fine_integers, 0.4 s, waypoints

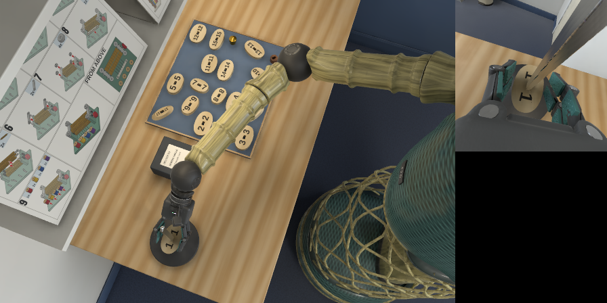R 740 305 93, 3 71 -71, 100 -4 1, 65. Base. Camera 527 401 1369, 10 -31 -95, -95 -30 0
74005,30505,9270,-18006,-17313,-7529,6523,0,0,0

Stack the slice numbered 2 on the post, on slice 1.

74593,15821,14617,-18005,-17313,-7533,6522,23,0,0
